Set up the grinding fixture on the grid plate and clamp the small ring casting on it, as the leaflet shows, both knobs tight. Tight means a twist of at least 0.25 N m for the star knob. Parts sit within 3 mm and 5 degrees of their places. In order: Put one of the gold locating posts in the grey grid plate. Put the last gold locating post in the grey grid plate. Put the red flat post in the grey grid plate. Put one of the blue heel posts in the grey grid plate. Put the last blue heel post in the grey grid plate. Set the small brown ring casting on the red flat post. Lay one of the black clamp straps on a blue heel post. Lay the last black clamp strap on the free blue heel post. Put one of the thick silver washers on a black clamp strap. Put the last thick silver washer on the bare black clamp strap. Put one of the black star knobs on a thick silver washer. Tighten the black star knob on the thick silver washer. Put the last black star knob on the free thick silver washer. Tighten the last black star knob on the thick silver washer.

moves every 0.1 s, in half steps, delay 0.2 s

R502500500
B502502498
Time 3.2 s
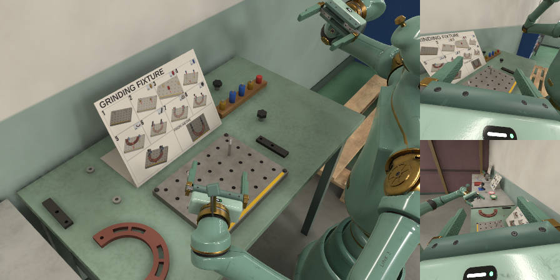C544 R571619476421509439439473574110e615664563 L511671403510507599598516489110e571684323

L502498500 B507506493
B513511486
B519515481
B522518478
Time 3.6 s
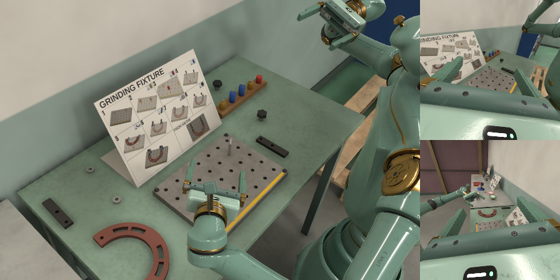C544 R569619477420509441441473576110e614664562 L507671405512507599598516487110e565684324

B522518477
R502498500 B520517479
B516514483
B510509489
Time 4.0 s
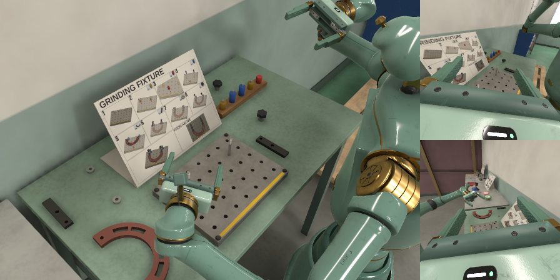C544 R560619478416509446446473579110e611664560 L494672411518507598597515481110e547684326

hold
hold
hold
hold
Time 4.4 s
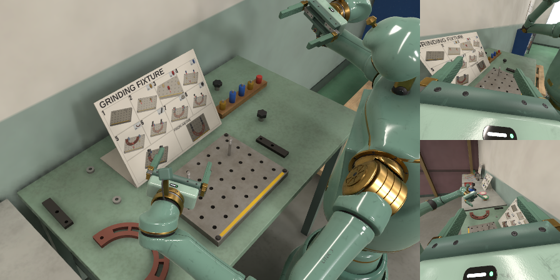C544 R559619479415509447447473580110e611664560 L490671412520507598597516479110e542684326

hold
hold
hold
hold
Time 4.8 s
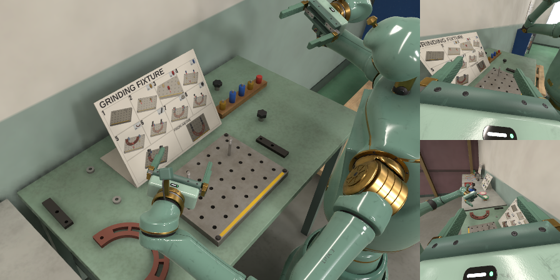C544 R558619479415509447447473580110e611664560 L490671412520507598597516479110e542684326

R501502496502498500500
R502506489504494499500e502498502
R502512481505488497500e505496503
R505518474507484496500e507494503
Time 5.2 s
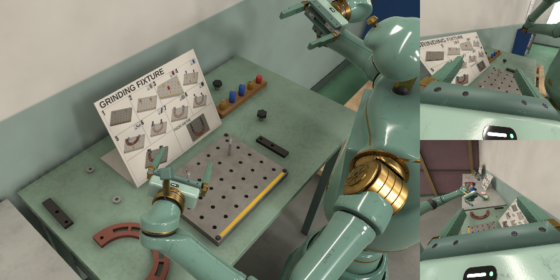C544 R559620478417510446445472579110e611663560 L490671412520507598597516479110e542684326

R508522468509478496500e507494503
R511524463509474494500e509492504
R514526458507470493500e509490504
R516524458505466493500e511490506
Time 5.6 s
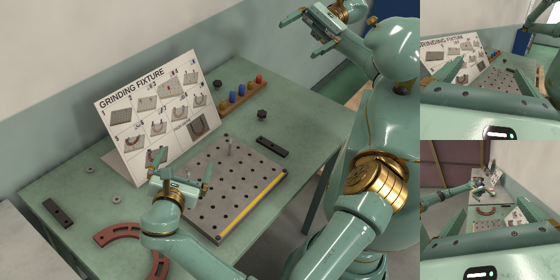C544 R560625471426517435433470568110e612662561 L490671412520507598597516479110e542684326

R516522458499464494500e516490507
R515514462493466493500e518488509
R512506469484468493500e518490507
R506496478476472493500e520490508
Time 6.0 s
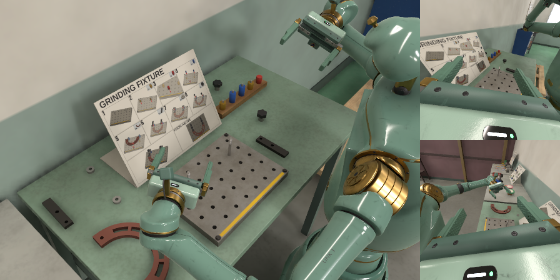C544 R563629462446520418417474549110e615659562 L490671412520507598597516479110e542684326

R492486491467480490500e522490508
R473478508462492491500e522488506
R452476526458504492500e524490507
R432478546457518490500e524492507
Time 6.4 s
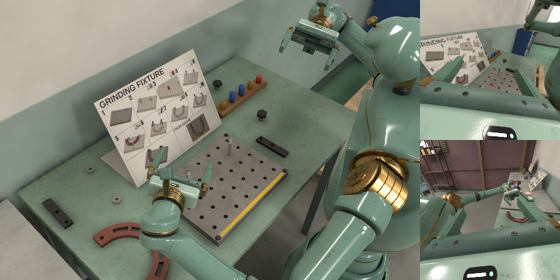C544 R561627460459503409409489540110e620657564 L490671412520507598597516479110e542684326

R410486571456530486500e526490507
R397504596458544486500e530492508
R388526621464556483500e530494508
R388550643471564479500
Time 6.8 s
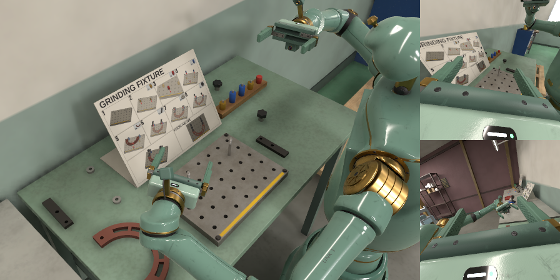C544 R543624474441480422420512558110e625655565 L490671412520507598597516479110e542684326

R389582669480576469500e534490507
R412604681487576466500
R441626683496574460500
R471638679501572457500e527492503
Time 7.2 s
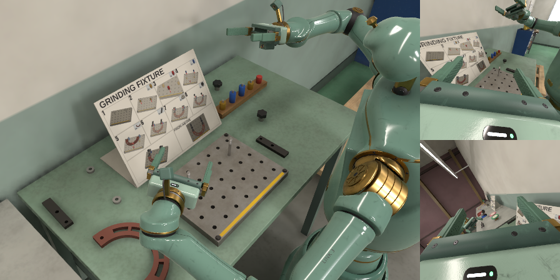C544 R520640507408485464461535585110e631654566 L490671412520507598597516479110e542684326

R498646672507568452500e525498503
R526650660510560447500
R549644643509554445500
R564632622509546445500
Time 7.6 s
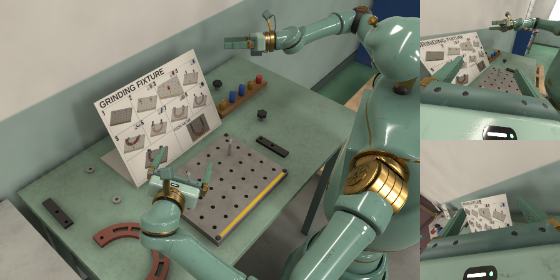C544 R518671544403519512518535592110e637653567 L490672412520507598597515479110e542684326

R572616602508538447500
R576602583507530452500
R574586565504524458500e512496500
R565568548503520465500
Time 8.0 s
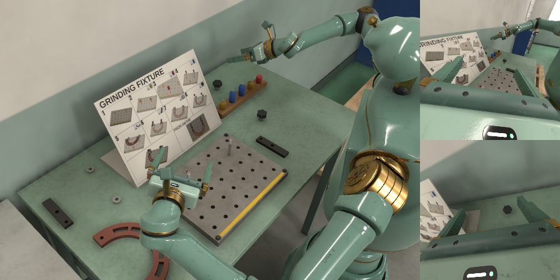C544 R533697568424551540553515583110e642654567 L490671412520507598597516479110e542684326

R551548532502514471500
R537532521500510480500
R523518512500506490500
hold
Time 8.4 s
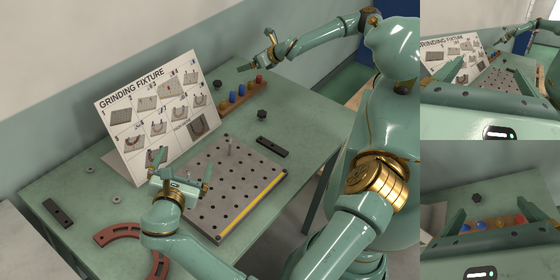C544 R544709576441565548564501577110e644654567 L490671412520507598597516479110e542684326

hold
hold
hold
hold
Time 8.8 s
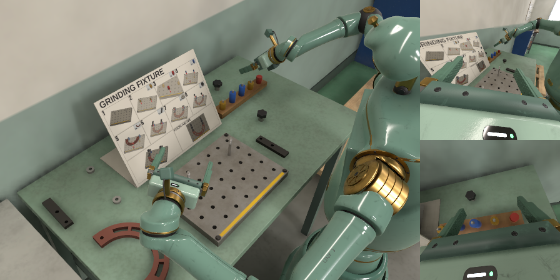C544 R545709576442566549565500576110e644654567 L490671412520507598597516479110e542684326

hold
R500496498
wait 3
R502500500500500500460
R502500500500500498460
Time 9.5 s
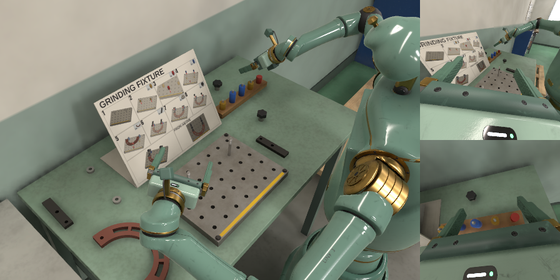C544 R545709576442566549565500576110e644654567 L490671412520507598597516479110e542684326

R500500500500500500460
R500498500500500500473
hold
hold
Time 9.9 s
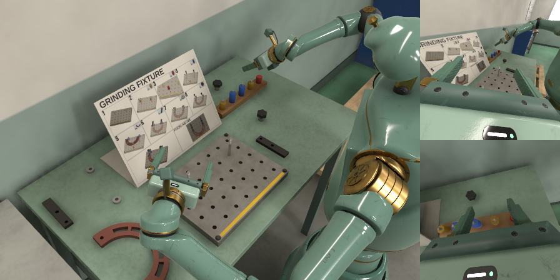C544 R545709576442566549565500576052e644654567 L490671412520507598597516479110e542684326

R502514500
R504538497498500500500
R503554495
R503558495498502498500
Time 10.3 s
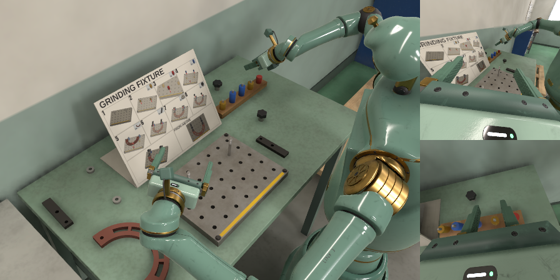C544 R545711576443566548565500576043e643655568 L490671412520507598597516479110e542684326

R503556495
R504550497
R502544500
R500540500e484506499
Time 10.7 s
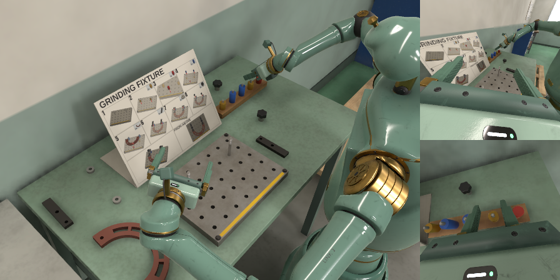C544 R546724575444567548566501576043e640659567 L490671412520507598597516479110e542684326

R502532498e485506499
R502518498
R500506500
R500502500
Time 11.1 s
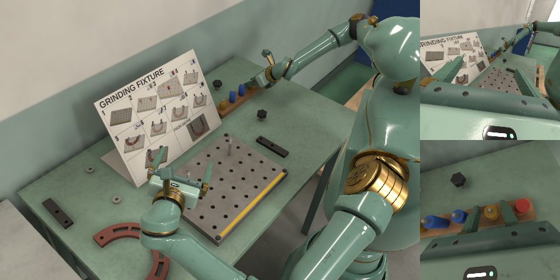C544 R546732575444567548566501576043e637661567 L490671412520507598597516479110e542684326

hold
hold
R502498500500498500460
R502498500500498500460
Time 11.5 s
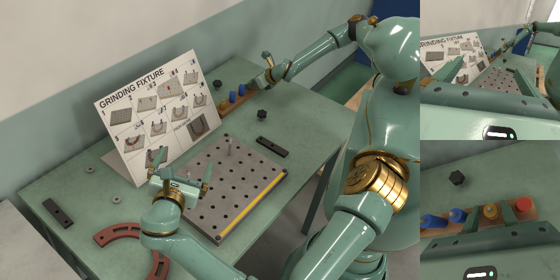C544 R546732575444567548566501576043e637661567 L490671412520507598597516479110e542684326

R502498500500500500460
R500498500
hold
hold
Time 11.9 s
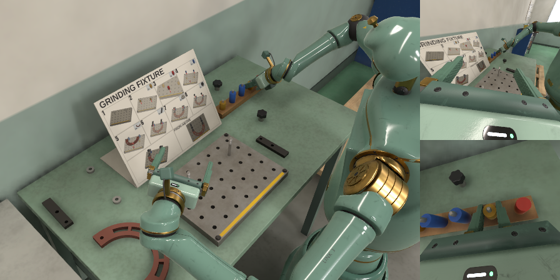C544 R546732575444567548565501576025e638661567 L490671412520507598597516479110e542684326

hold
R502466500
R502438498
R502436481500496500500
R503448463500492500500
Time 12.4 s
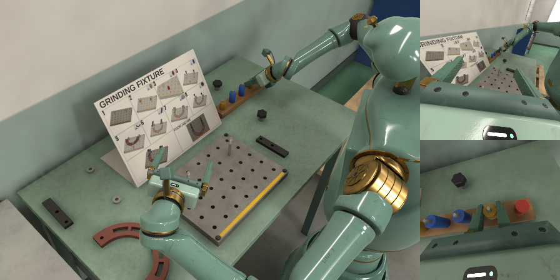C544 R546726575443567547565501576025e640659567 L490671413520507598597516479110e542684326

R504448438500488502500
R506446417500486502500
R507456403500484500500
R505470395500482500500e477484498
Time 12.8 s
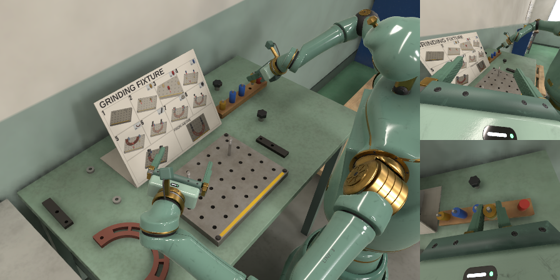C544 R547715563439567543559501581025e643656568 L490671412520507598597516479110e542684326

R504484391500482500500
R506494389500482500500
R506498387498482500500
R502498387498482500500
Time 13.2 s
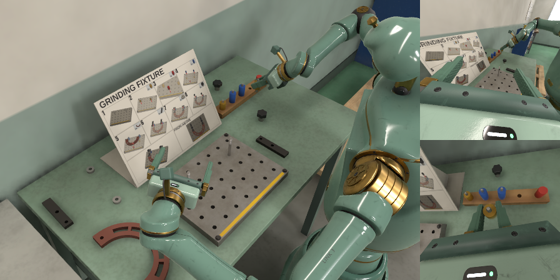C544 R548711540434567535547501588025e636654567 L490671412520507598597516479110e542684326

R494500389500482500500
R486500391500484500500e400494471
R476500391500484500500e392494461
R466504393500482502500e394498452
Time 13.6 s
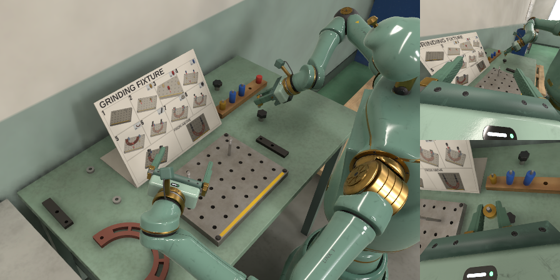C544 R547711516431567526536501593025e618653563 L490671412520507598597516479110e542684326

R463512397500482502500
R461520400498482500500
R464530401498482500500
R464536403500482500500
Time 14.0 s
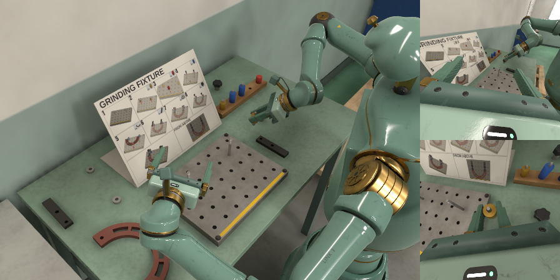C544 R540713494428567517524501597025e596655551 L490671412520507598597516479110e542684326

R464538403500482502500
R467536409498484502500
R476528431498488500500
R485518458500492500500
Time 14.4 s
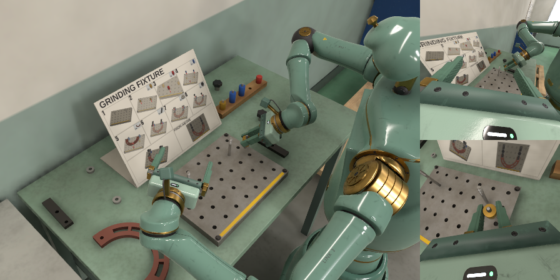C544 R532722473426567508512501599025e582662537 L490671412520507598597516479110e542684326

R492508481
R499502494500498500500
R500498500
hold
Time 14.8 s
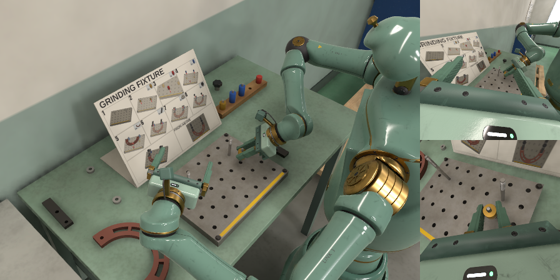C544 R530724467426567505508501600025e579665532 L490671412520507598597516479110e542684326

R500500502
R503506505
R504512507
R501512506
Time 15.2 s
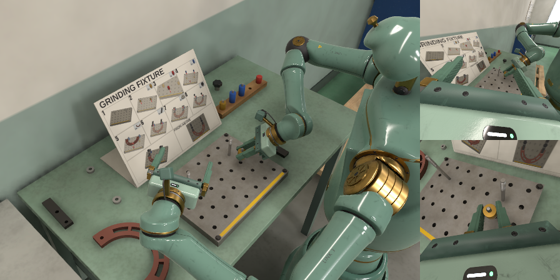C544 R530725468426567505508501600025e579665532 L490671412520507598597516479110e542684326

R500508502
R502508500
R502512500
R502516500
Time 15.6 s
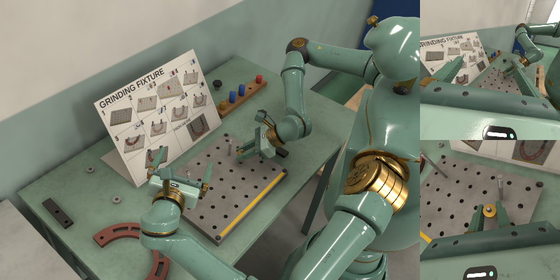C544 R530727469426567505508501600025e580667533 L490671412520507598597516479110e542684326

R502518500
R500514500
R500508500
hold
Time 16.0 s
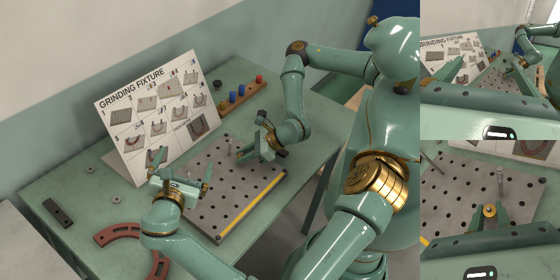C544 R530731468426567505508501600025e580669532 L490671412520507598597516479110e542684326

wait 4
R502500502
hold
hold
R500500500502500498515
R500500500502500498512
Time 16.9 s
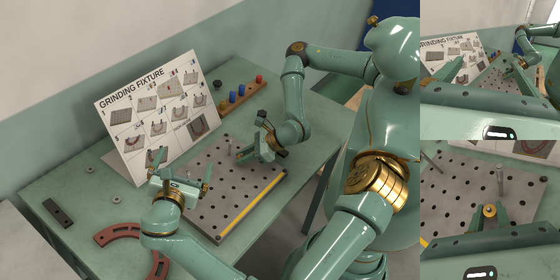C544 R530732469426567505508501600025e580670532 L490671412520507598597516479110e542684326

R502498500500500500500
hold
hold
R500500500
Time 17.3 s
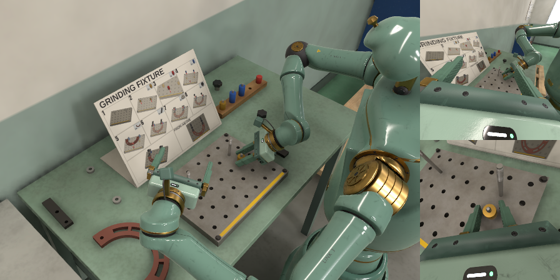C544 R530732469426567506508501600037e580669532 L490671412520507598597516479110e542684326

hold
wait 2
R500456500
R501418504e498436511
R504422520500506500500e506440517
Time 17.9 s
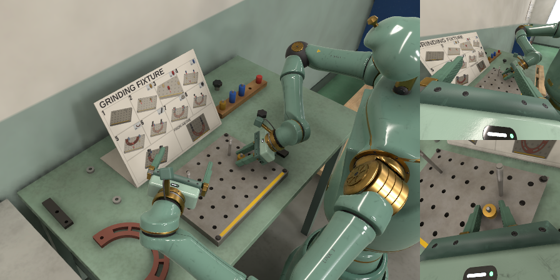C544 R530728469426567506508501600037e580667533 L490671412520507598597516479110e542684326

R506448542500512502506e517464525
R508458570500518502500e530468539
R512462591502524502500
R513472605503526504500
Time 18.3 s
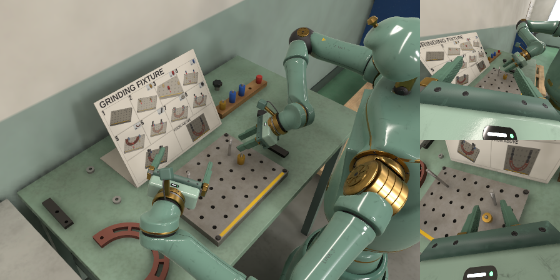C544 R531715477426567511516501599043e583657539 L490671412520507598597516479110e542684326

R512484610503524504500
R509494613502524502500
R500498612501526504500
R483500608501526504500
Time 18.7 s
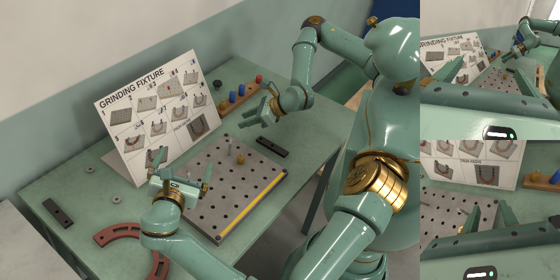C544 R533711500428565525533500594043e596654551 L490671412520507598597516479110e542684326

R468504602502526502500
R457512599502524502500
R454522593503524504500
R453530591503524504500
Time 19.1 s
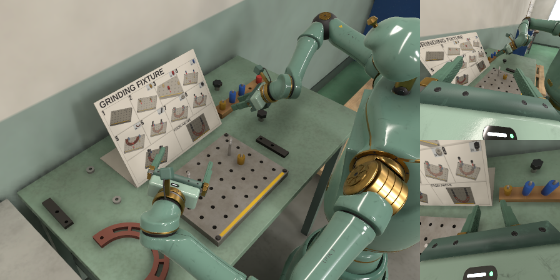C544 R527713522433564539550500586043e604655556 L490671412520507598597516479110e542684326

R456534582503522504500e488516492
R466526562500518502500
R479516539500512502500
R491506516
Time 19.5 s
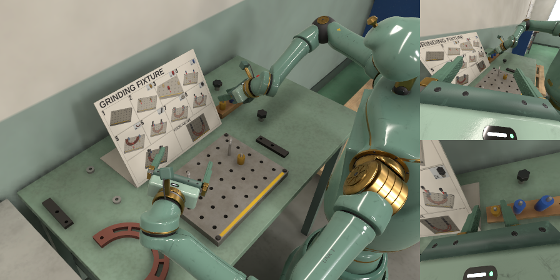C544 R518719540439562550564500577043e602658555 L490671412520507598597516479110e542684326

hold
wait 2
R500500500
R500504500
R502526500
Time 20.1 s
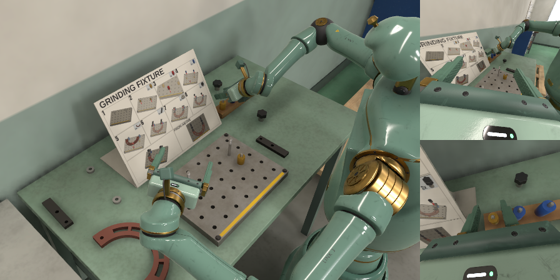C544 R516720542440561551565501576043e602659555 L490671412520507598597516479110e542684326

R502548498
R502552498
R502540498
R502524498
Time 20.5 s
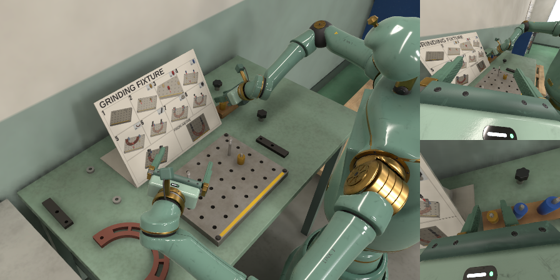C544 R516727542440561551565501576043e600664554 L490671412520507598597516479110e542684326

R502512500
hold
hold
R500500500500500500460
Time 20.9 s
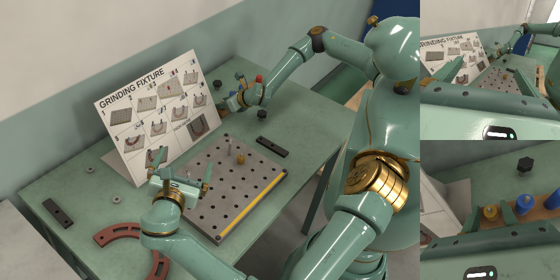C544 R516732542440561551565500576043e600666553 L490671412520507598597516479110e542684326

R500500500500500500460
R500498500500500500463
R502498500
hold
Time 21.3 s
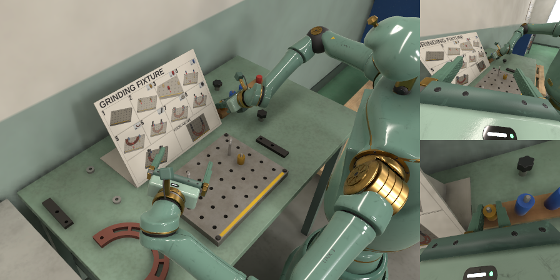C544 R516732542440561551565500576025e600666553 L490671412520507598597516479110e542684326

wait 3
R500466500
R501438496500498500500
R506440478500492500500
R511458455500486500500e503472504
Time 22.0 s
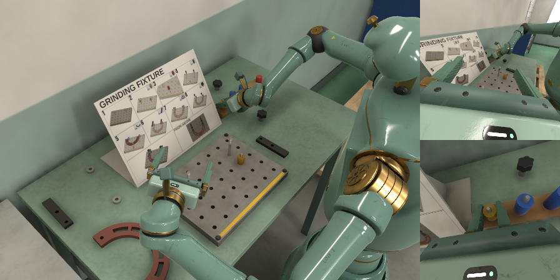C544 R516728542440561551565501576025e601663554 L490671412520507598597515479110e542684326

R514460430500480500500
R519452412500474500500
R521448404500470500500
R521450402500470500500
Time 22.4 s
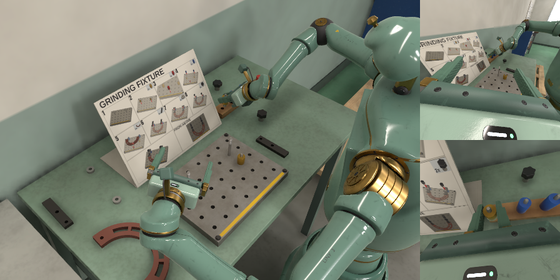C544 R519718530434562543555500583025e601657555 L490671412520507598597515479110e542684326

R522454398500468500500
R524462395500468500500
R523472391498468500500e471480475
R522482389498468500500
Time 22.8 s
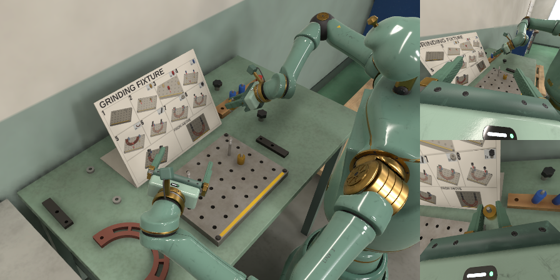C544 R524708509426561527535500594025e599652553 L490671412520507598597516479110e542684326

R516490389500468500500
R504496387500468500500
R482500389500468500500
R462502395500468500500
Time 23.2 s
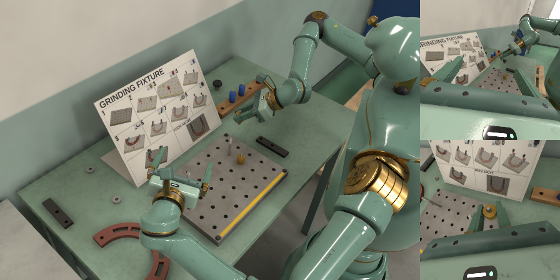C544 R528705486422561509512501599025e590651545 L490671412520507598597516479110e542684326

R449508400498468500500
R444514405498468500500
R443526410500468500500
R445536411500468500500
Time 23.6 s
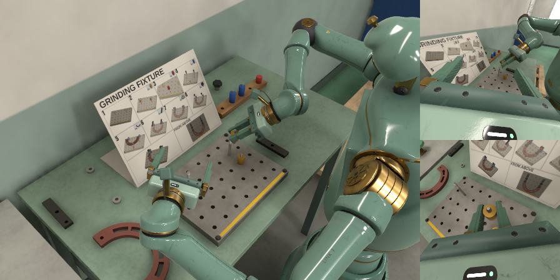C544 R519706463422562491489501599025e580653534 L490671412520507598597516479110e542684326

R448546415498468500500
R449548419498468502500
R449550419500468502500
R454550424500470500500
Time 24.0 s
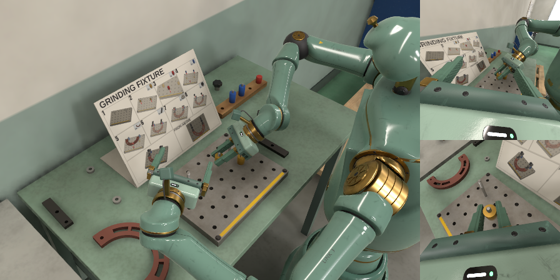C544 R507715444426562473467501594025e573660521 L490671412520507598597516479110e542684326

R466536442498478500500
R476522464498486502500
R489510484
R498502498500498500500
